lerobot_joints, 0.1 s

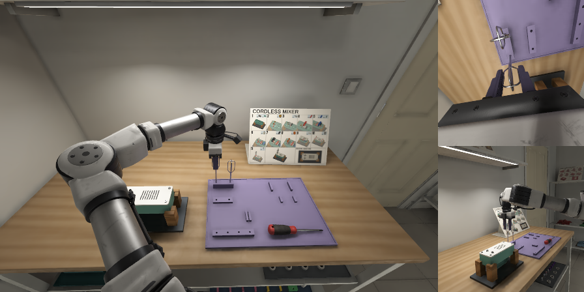R joints -34 105 92 95 75 87 42, 753 -130 157, -1 0 -100, -97 22 1, 31. Torso joints 672. Base. Camera 254 -21 629, 78 -19 -60, -24 -97 0
{"j1.pos": -34.2, "j2.pos": 104.8, "j3.pos": 92.2, "j4.pos": 95.3, "j5.pos": 75.0, "j6.pos": 86.7, "j7.pos": 42.5, "grip.pos": 29, "t1.pos": 672.4, "forward.pos": 0.0, "left.pos": 0.0, "turn_left.pos": 0.0}

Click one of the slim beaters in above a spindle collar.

{"j1.pos": -37.4, "j2.pos": 106.7, "j3.pos": 89.7, "j4.pos": 96.3, "j5.pos": 73.3, "j6.pos": 88.3, "j7.pos": 44.2, "grip.pos": 1, "t1.pos": 672.5, "forward.pos": 0.0, "left.pos": 0.0, "turn_left.pos": 0.0}
